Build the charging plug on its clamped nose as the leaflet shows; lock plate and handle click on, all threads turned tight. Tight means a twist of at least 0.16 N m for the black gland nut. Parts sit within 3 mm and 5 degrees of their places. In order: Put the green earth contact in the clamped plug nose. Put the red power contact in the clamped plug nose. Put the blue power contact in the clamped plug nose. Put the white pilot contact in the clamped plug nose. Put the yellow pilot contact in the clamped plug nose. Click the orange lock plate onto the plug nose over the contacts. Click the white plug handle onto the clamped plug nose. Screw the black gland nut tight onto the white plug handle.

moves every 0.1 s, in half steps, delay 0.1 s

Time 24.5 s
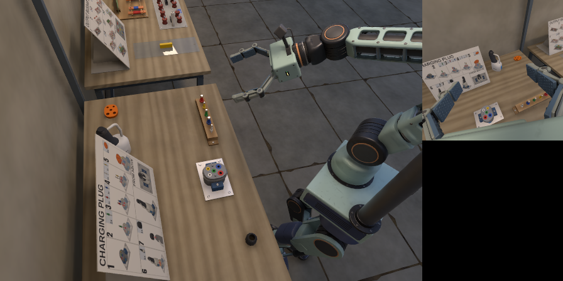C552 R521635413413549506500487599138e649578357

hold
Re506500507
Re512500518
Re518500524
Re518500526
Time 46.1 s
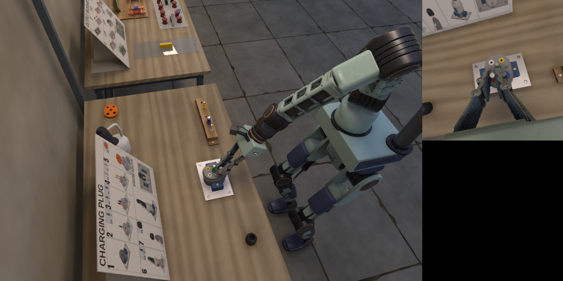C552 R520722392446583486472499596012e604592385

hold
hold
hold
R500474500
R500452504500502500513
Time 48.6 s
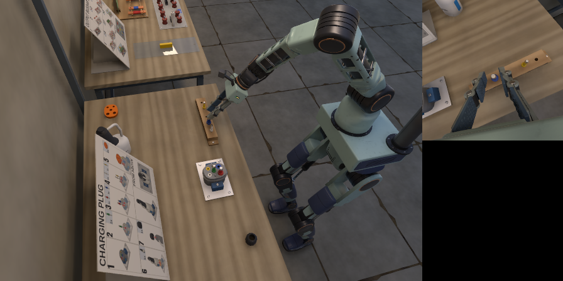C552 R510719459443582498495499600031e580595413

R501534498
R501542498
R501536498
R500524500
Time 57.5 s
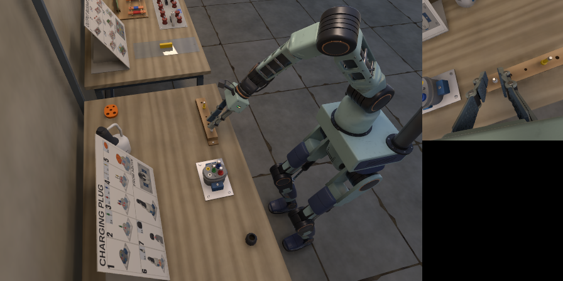C552 R510724448444582493487500599026e580596410

R500512500
hold
hold
R501500498500498500474
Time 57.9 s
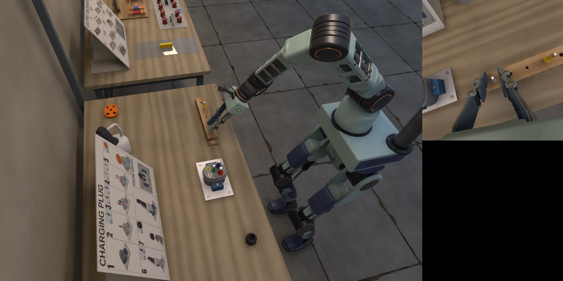C552 R511728448444582493488500599026e577599409

hold
hold
hold
hold
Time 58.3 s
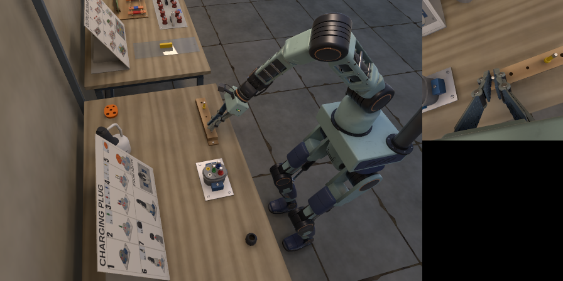C552 R511727448444582492487500599008e577599410

hold
hold
hold
R500476500
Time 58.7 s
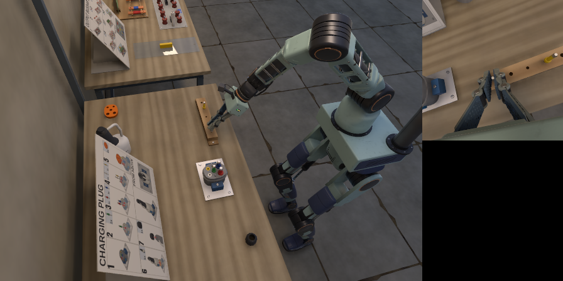C552 R511728448444582492487500599007e577599410

R500448500
R501422498
R498412493
R498414471501496498500
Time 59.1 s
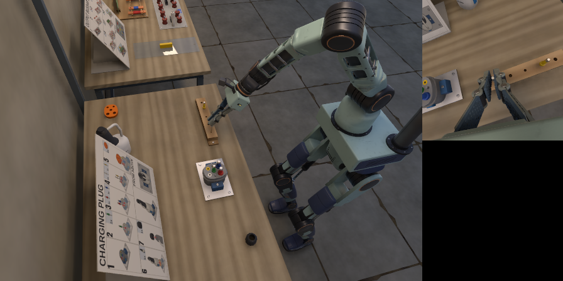C552 R511717448443582492487500599007e586591412

R497422447501494498500e581454506
R497450419501490498500e561472492
R497480402499488497500e537486482
R496494395499486497500e521494478
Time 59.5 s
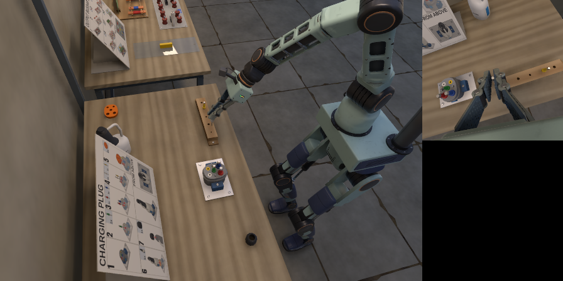C552 R510702437445583491482499598007e602581414

R496500393498486499500e516500474
R496502395500486500500e513502473
R496500395501486498500
R496500395499486497500
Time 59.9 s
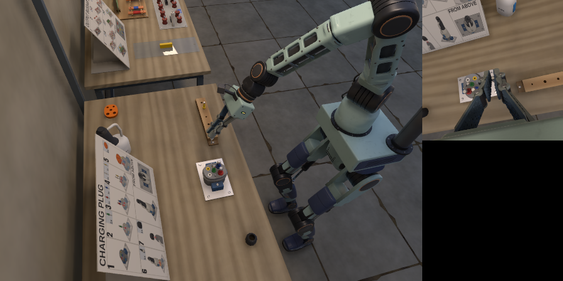C552 R509701415447583485473500596007e606581408

R498504400499488497500
R498518418498490499500
R499534442500492500500
R498544471
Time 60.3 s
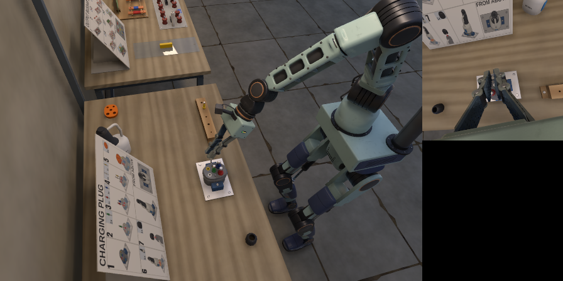C552 R509703394450584480464500593007e606583402

R499546491
R500530500
hold
R502500501
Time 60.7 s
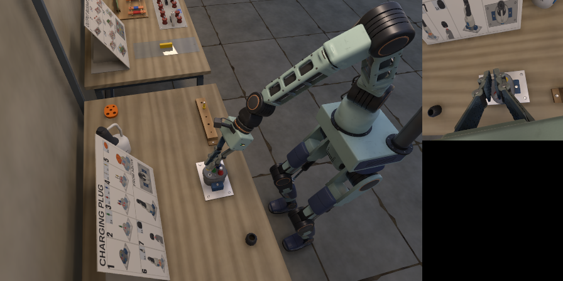C552 R508711390450584480463500593007e601586399

hold
hold
hold
R498502499499500502500
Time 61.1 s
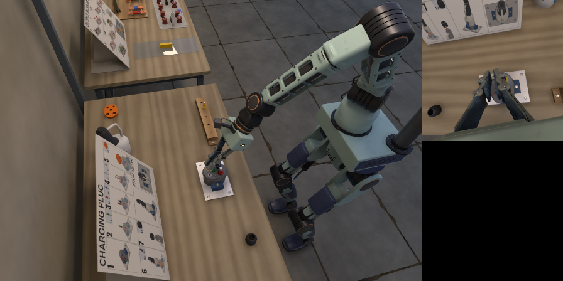C552 R509711390450584480463500593007e601586399

R497506501
R499510502
R500512500
R500512500
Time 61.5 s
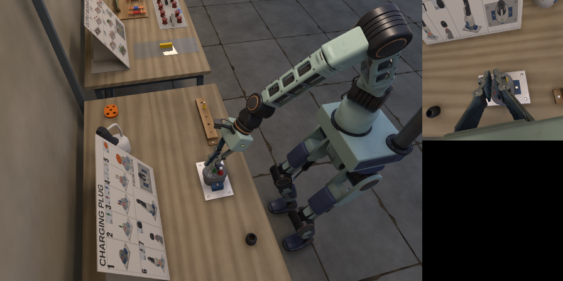C552 R508713390449584479463500593007e600587398

R500512500
R500508500
hold
hold
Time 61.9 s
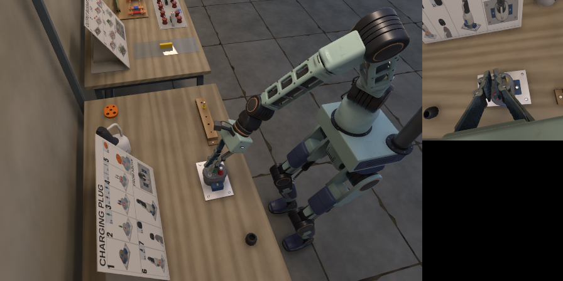C552 R508715390449584479463500593007e599588397

R500512500
R500524500
R500526500501500503500
R500520500
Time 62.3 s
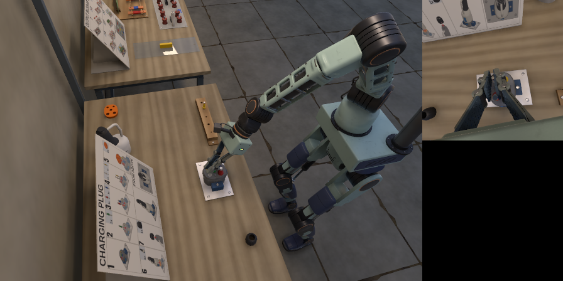C552 R508718390449584479463500593007e597590395

R500514500
R500508500500500500510
R500504500500500500506
hold
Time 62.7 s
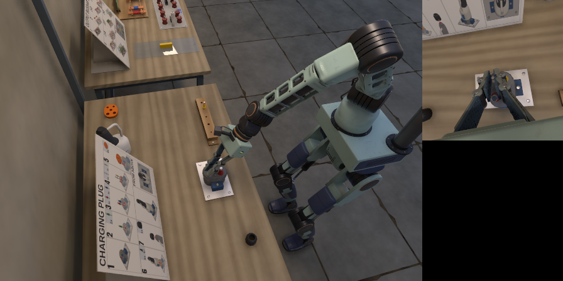C552 R508721390449583480462500593012e596593392

hold
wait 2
R500470500e515480521
R500444506498500499512e528462543
R499448540500506500500
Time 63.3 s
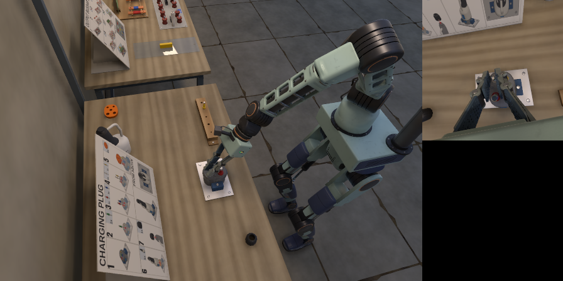C552 R508721390449583480463500593014e597591393

R494472577500512500500
R491492600500514500500
R492504610500516500500
R491508612500518500500
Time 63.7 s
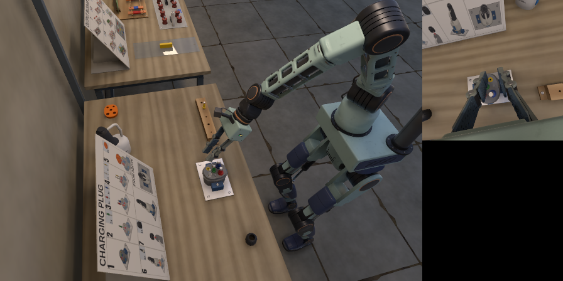C552 R507712404447583483469500595026e599586402

R493510613500518500500
R493510613500516500500e466514517
R492510610501516503500
R491510612501518503500
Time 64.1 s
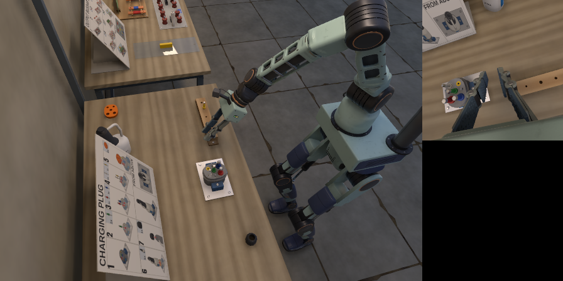C552 R506713426446583489480500598026e592588407

R493508613502518501500
R493508613500516500500
R492508610500516500500e458526531
R491510612502518501500
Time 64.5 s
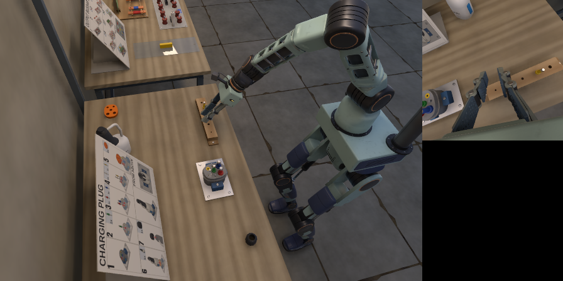C552 R504716453444583497494500600026e584592413

R493510607502518501500
R495508590501514503500
R496504567501510503500
R497502535
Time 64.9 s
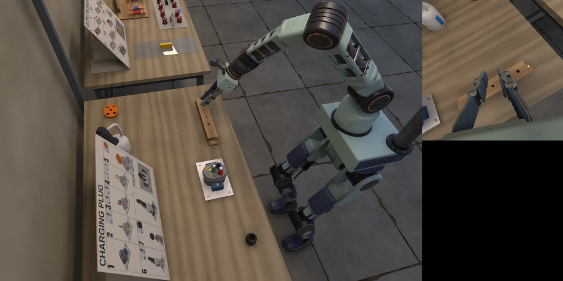C552 R502718476443582503506500600026e576598421

R499500513500502500500
R499500502500502500500
hold
hold
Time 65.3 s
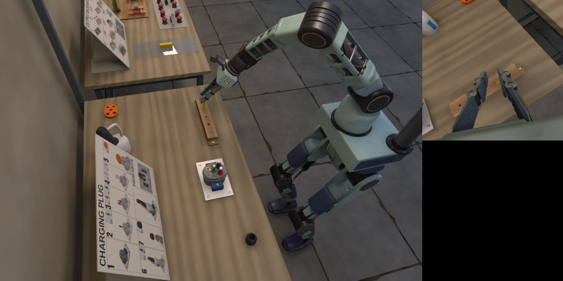C552 R502718481443582505508500600026e574599424

hold
R501518503
R503536503
R501544503e473532498
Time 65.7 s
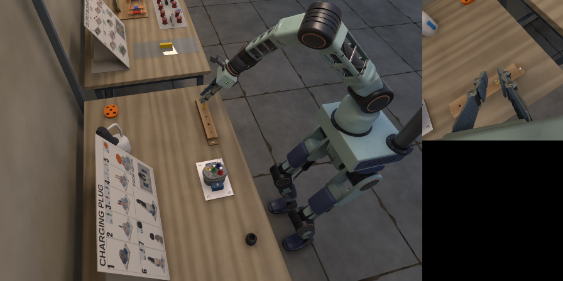C552 R502719481443582505509500600026e573600424

R501538503
R500524500
R501512503
hold
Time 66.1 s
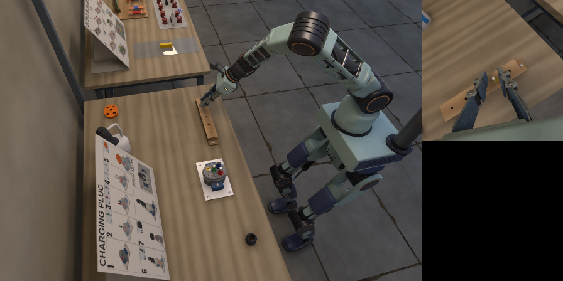C552 R502727481443582505509500600026e569606424

hold
hold
R499500497500500500474
hold
R500500500
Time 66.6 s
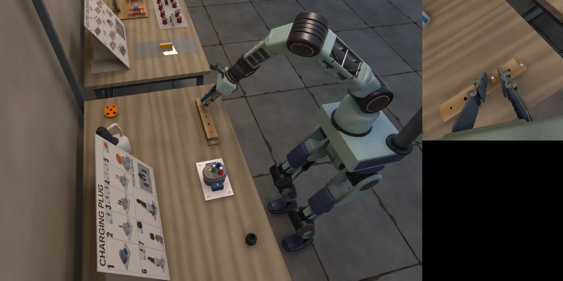C552 R502728481443582505509500600023e568606424

hold
hold
hold
hold
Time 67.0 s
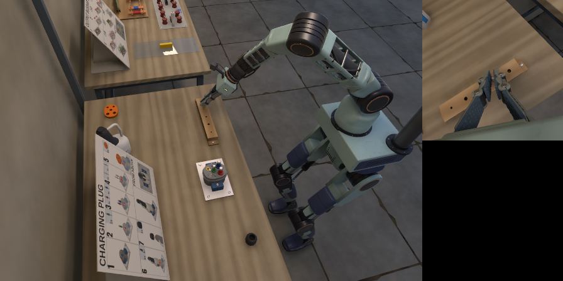C552 R502728481443582505509500600007e568606424

hold
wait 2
R500474500
R500446500
R501418498
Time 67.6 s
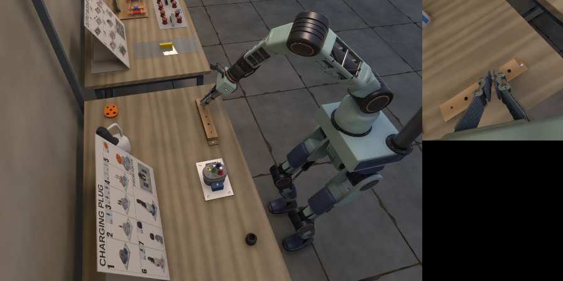C552 R502727481443582505509500600007e570605424

R501408492e558442488
R502408468500498500500e565442476
R503424441500496500500
R503452415501494498500
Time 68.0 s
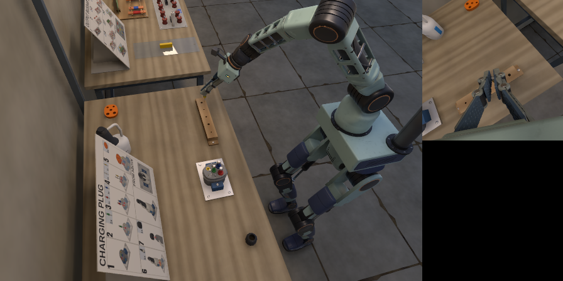C552 R503709480443582505509500600007e582592421

R505480399501492498500
R505496393499492497500
R505500393498494499500
R505500393500494500500e536490467
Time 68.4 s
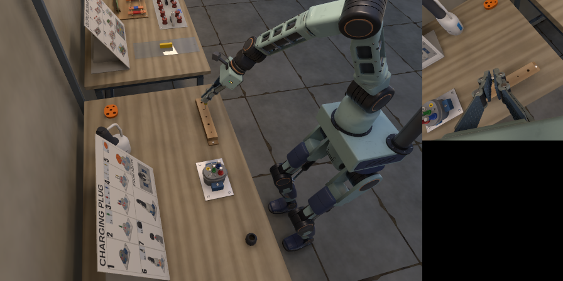C552 R504700458444583503503499600007e594585414

R506502391501492498500
R504502390499492497500
R505502393499492497500
R505500393498492499500
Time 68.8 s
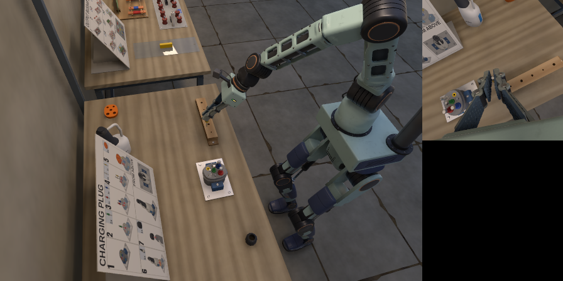C552 R505701434444583500498499600007e602583407

R505500393500492500500
R505500393500492500500
R504502394499492497500e522514442
R505516414499494497500
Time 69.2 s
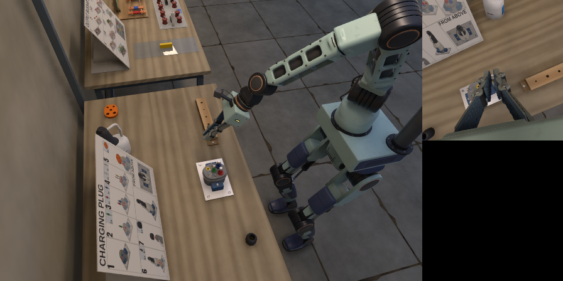C552 R506701410445583497493499600007e608583400

R503534437500496500500
R500546466
R500546489
R500532500
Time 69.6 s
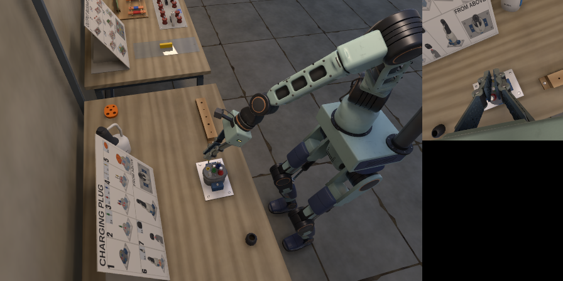C552 R507706396445584495490499599007e606587392

R501512503
hold
hold
hold
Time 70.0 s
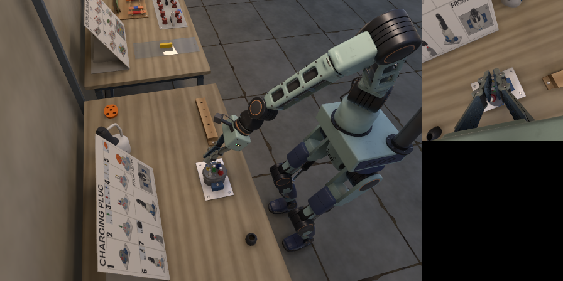C552 R507711396445584495490499599007e603587394

R500502500
R500504500499500502500
R500510500
R501512498
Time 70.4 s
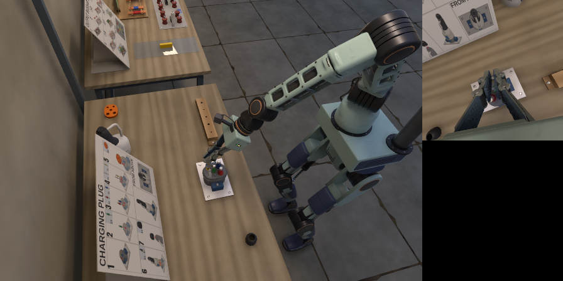C552 R507712396445583494490500599007e603588393

R500514500
R500512500
R500508500
hold
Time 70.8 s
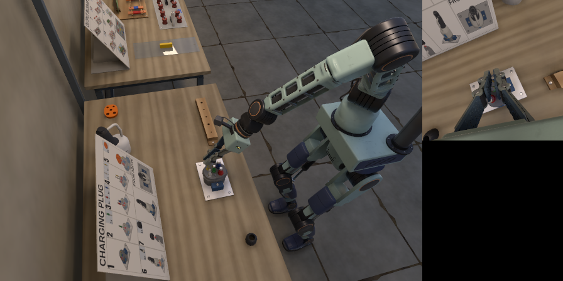C552 R507715396445583495490500599007e602590390

hold
hold
R500512500
R500524500
R498526499
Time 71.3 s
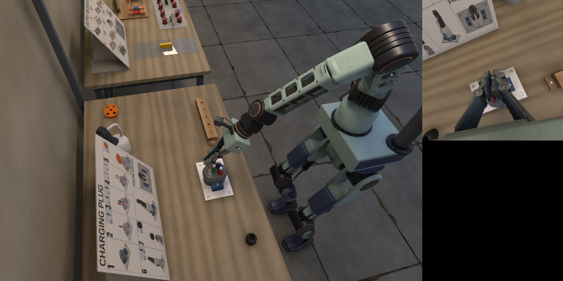C552 R507715396445583494490500599007e602591388

R500520500
R500514500
R500508500502500501510
R500504500502500501506
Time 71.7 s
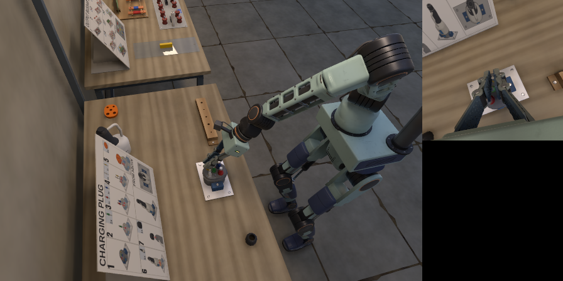C552 R507721396445583494489500599007e600596383

hold
hold
hold
hold
R500472500
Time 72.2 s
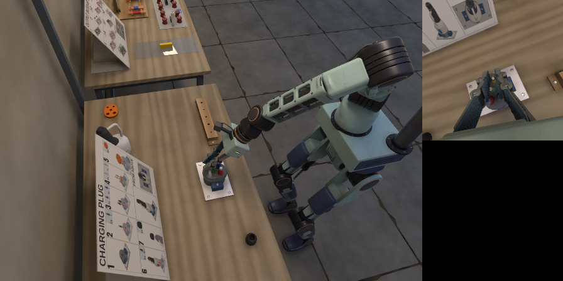C552 R507721396445583495489499599013e600596382

R493448502498500499540
R462454509498498499540
R428482515500496500540
R421506515500494500540
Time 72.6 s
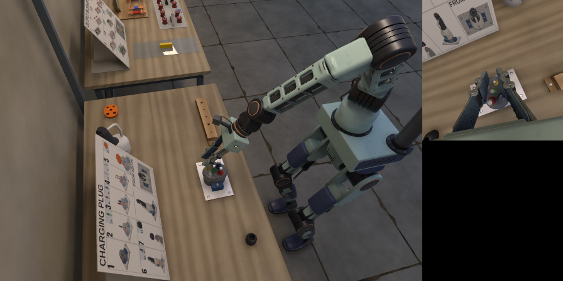C552 R504713397445583494489500599027e600590393

R438514510500494500540
R466508506499498502540
R489502502499500502534
hold
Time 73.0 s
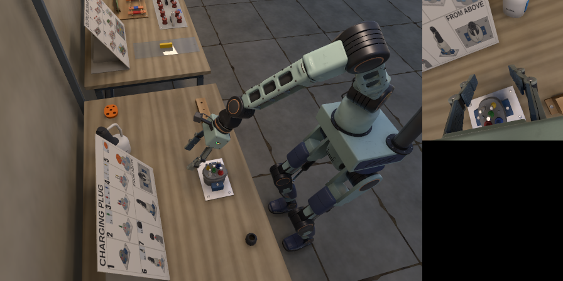C552 R490715399445583493486500599083e590595394

hold
hold
B501498500
B502495500
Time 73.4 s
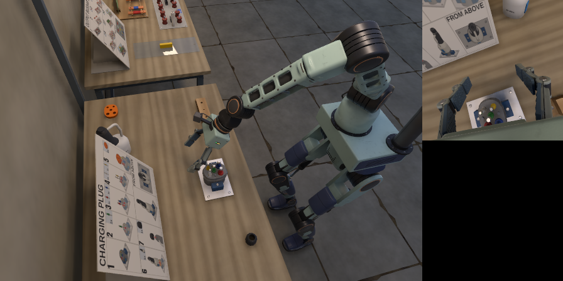C552 R490715399444583492486500599102e590595394

R500500500 B503490500
B504486500
B505482500
B507479500
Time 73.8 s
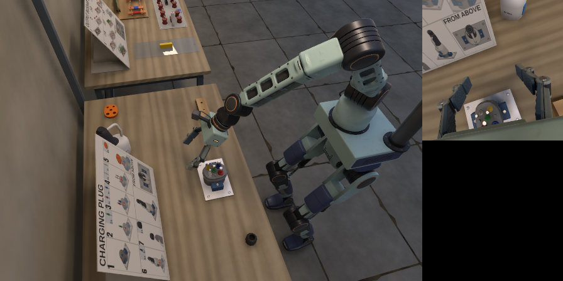C552 R489715402444583493486500599102e588595398

B508476500
B509473500
B509470500
B510468500
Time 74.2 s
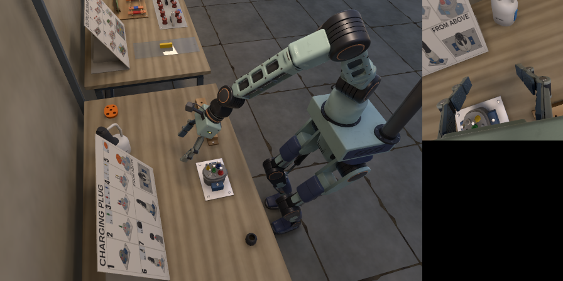C552 R483715412444583493486500599102e583595407

B511466500
B512464500
B512463500
B512462500
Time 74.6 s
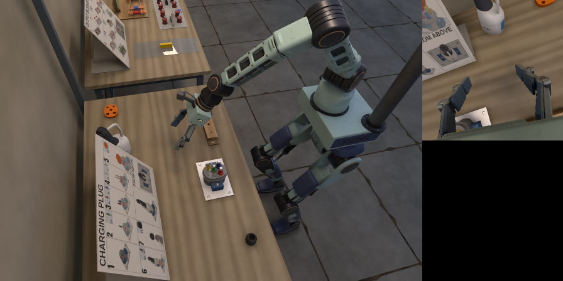C552 R475715423444583492486500599102e575595420

B512462500
B512462500
B512462500
B512463501
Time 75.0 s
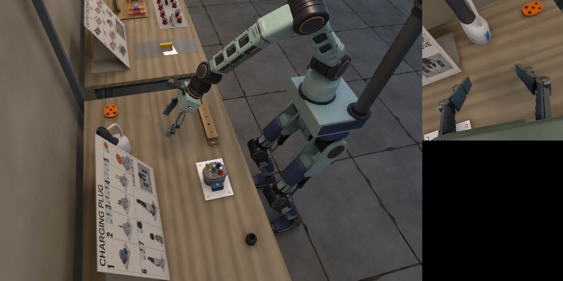C552 R465715440444583492486500599102e566595435

B511465501
B511466500
B510468500
B509470500
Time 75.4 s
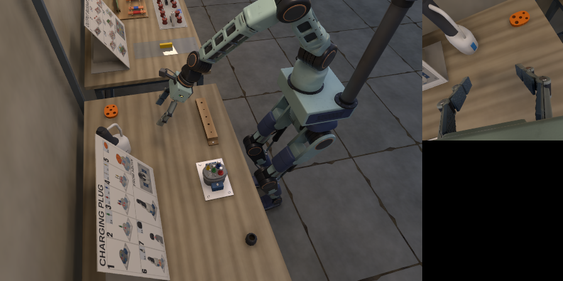C552 R457715453444583492486500599102e557595449

B508474500
B507477500
B506480500
B506483500
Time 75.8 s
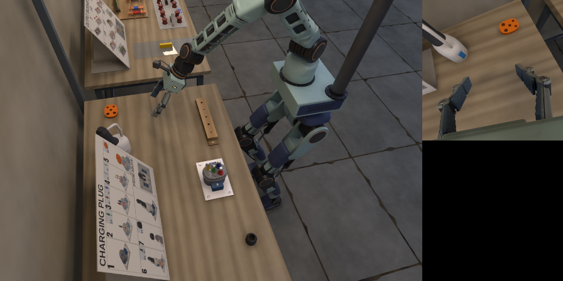C552 R450715464444583492486500599102e551595459

B505487500
B503491500
B501495500
hold
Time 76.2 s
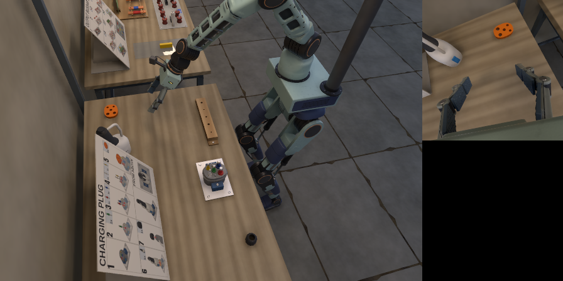C552 R447715469444583492486500599102e547595464

hold
R470508506500498500500
R437516512500496500500
R413526520500494500500
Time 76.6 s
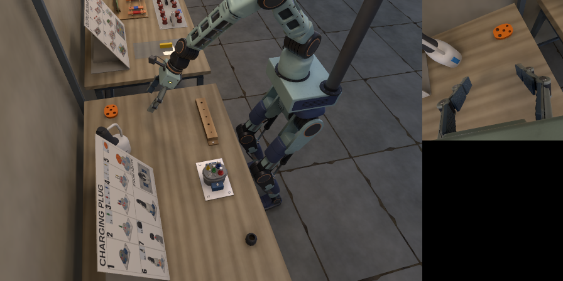C552 R445715470444583492485500599102e545596465

R400528521499494502500
R393530523499494502500
R388530523499494502500
R388528523499494502500e431592518
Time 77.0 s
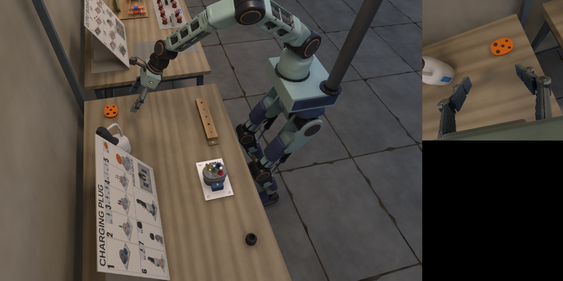C552 R424721474445583490481500598102e531611465

R393526523499494504500e436594527
R412524517499494504500e449582532
R435516511499496504500
R464506505
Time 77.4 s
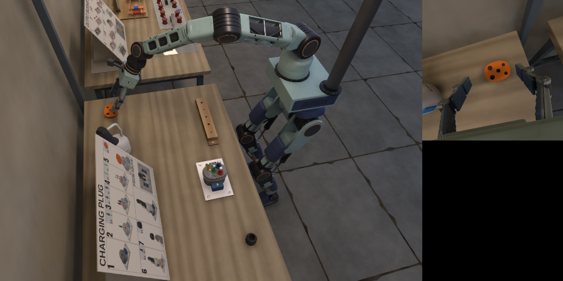C552 R402727479445583487477500597102e517631470

R484502502
hold
hold
R500498500500498500500
